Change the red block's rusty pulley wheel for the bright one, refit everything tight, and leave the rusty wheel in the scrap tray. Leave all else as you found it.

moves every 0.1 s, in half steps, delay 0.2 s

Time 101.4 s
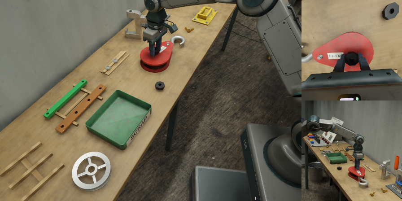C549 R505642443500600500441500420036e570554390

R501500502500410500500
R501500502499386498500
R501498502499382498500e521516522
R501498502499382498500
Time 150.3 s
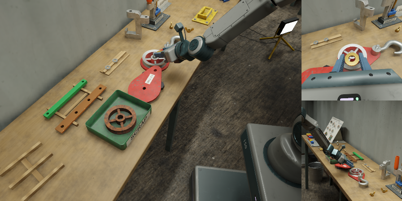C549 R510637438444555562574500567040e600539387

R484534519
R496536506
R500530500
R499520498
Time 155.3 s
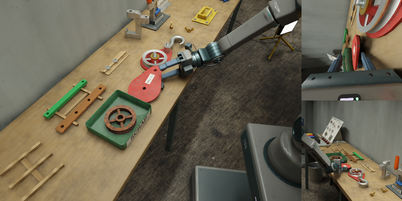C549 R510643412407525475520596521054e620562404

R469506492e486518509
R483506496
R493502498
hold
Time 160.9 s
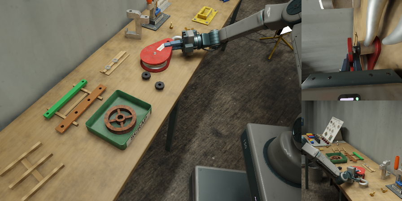C549 R516641455401512492512599501008e621577411

hold
hold
hold
R500498500500498500540
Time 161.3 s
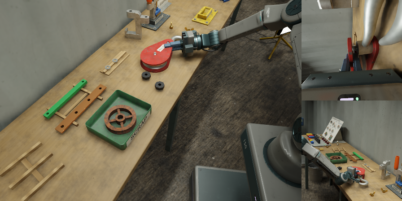C549 R516642454401512491512599501008e620577411

R500498500500498500540
R500500500500500500538
hold
hold
hold
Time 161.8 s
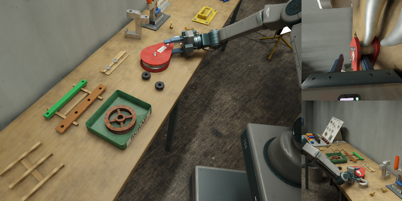C549 R516642455401512491512599501049e620577411

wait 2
R509498501
R522496502
R548492503
R566488505
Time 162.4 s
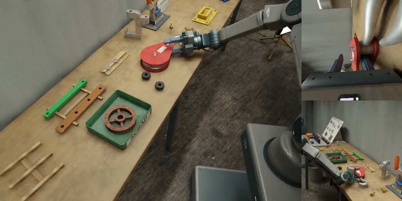C549 R517642455401512491512599501050e620577411

R567476507
R553460503
R531450497507498497500
R514448492519496493500
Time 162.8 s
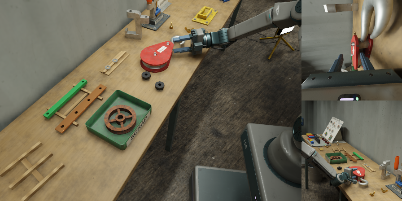C549 R528639456401512491512599501050e626574409

R494462483535494485500e496444474
R479480478548490480500
R472494472553486476500
R467502470555482475500
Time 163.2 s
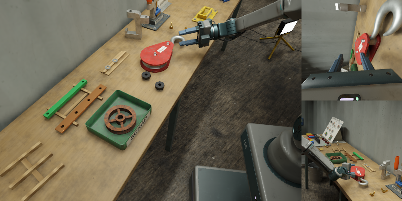C549 R532630454402519491517598514050e628563403

R467506470554478473500
R467508470552476474500
R468506472552474474500
R469506469550470474500
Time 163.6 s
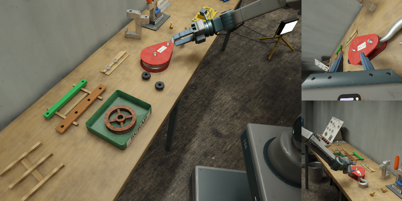C549 R525630448408539490529581551050e621553399

R470506471548466473500e455466477
R470508471545464472500
R472508470543464473500
R472508470543462473500
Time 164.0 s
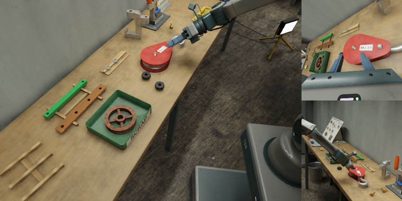C549 R519631442419558490527551582050e612545394

R471508468541460474500
R470510471539458472500
R472510470537456473500
R472510472535454474500
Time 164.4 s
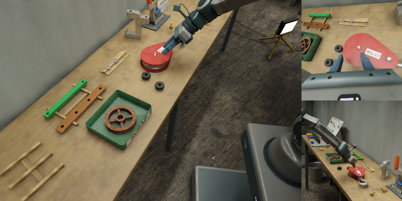C549 R513633436435575491509520598050e601539388

R472510472532454473500
R472510472530452472500
R472510470528450472500
R472512472525450471500
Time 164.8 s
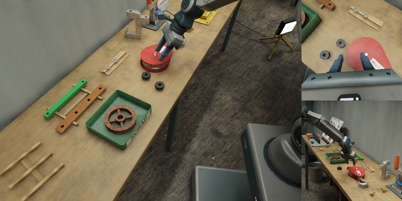C549 R508636430453588493478496597050e588536382

R472512472523448470500e447512484
R472514470518446469500
R474512471515446471500
R474512471511448472500
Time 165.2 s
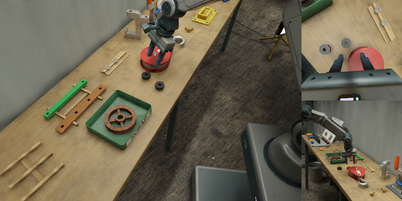C549 R502638424473596497443487581050e576537378

R478510476507456474500
R482508481505464479500
R489504487503476486500
R493502492502486493500
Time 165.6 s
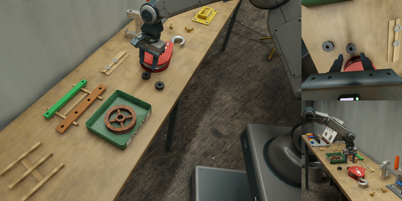C549 R497641418493600499416495554050e566542376

hold
hold
R500500500500500500500
hold
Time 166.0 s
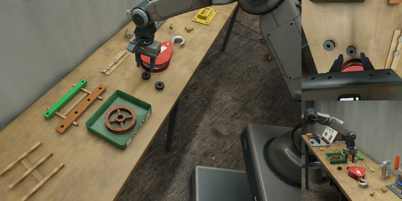C549 R495641417500600500410500543050e562544375

R500502500
R500508500
R502516499500502500500
R503534501
R503546501500504500500
R503550501
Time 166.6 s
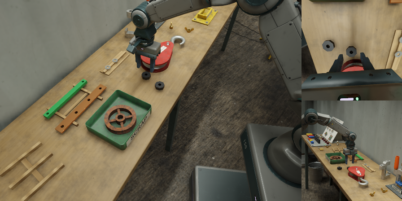C549 R495643417500600500410500544050e562544376

R503542501
R501528502
R500518500
hold
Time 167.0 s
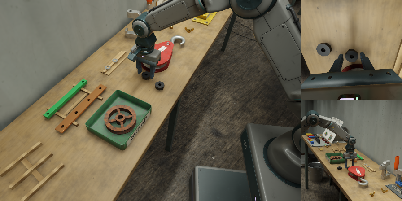C549 R496652417500600500411500545050e560548377

hold
hold
R500500500500500500460
R500500500500500500460
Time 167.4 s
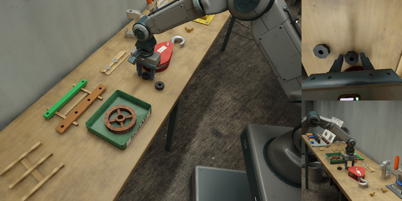C549 R496654417500600500411500545050e559549378

R500500500500500500460
R500500500500500500490
R500500500500500500490
R500500500500500500490
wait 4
R500490500
R503478501500498500500
R503456503500484500500e519484499
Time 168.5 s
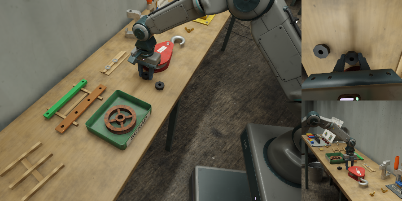C549 R496654417500600500411500545036e559549378

R505440507500462500500e527480503
R508438514499434498500e531484509
R510444520499414498500e534490515
R512454521499402498500e534496521
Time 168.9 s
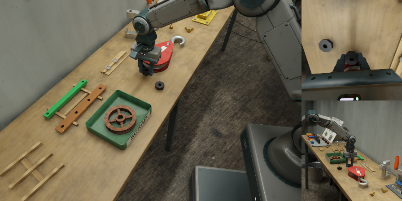C549 R496647418500600500406500534036e562546378

R512456521499398498500e534500521
R512462521499396498500
R510468522499396498500
R510472522499396498500
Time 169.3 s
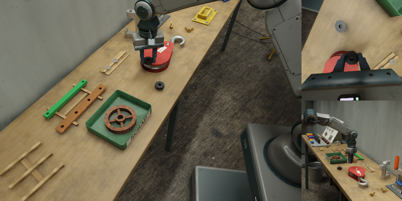C549 R498636422500600500405500469036e569544381

R512476521499396498500
R512482521499396498500e528514528
R512486521499396498500
R510492522498396501500
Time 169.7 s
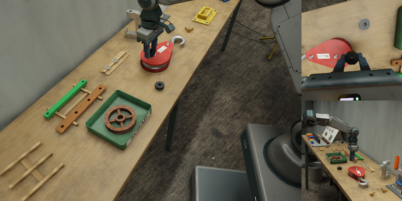C549 R500630426500600500450500413036e574546385

R510494522500396500500
R512500521499396498500
R512502521499396498500e519526527
R512508521499398498500e520530531
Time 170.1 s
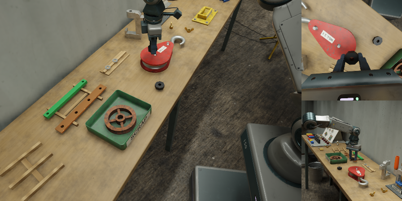C549 R503628431500600500521500402036e579549391

R512512521499400498500
R509512518500412500500
R508512514500430500500
R504506509500454500500
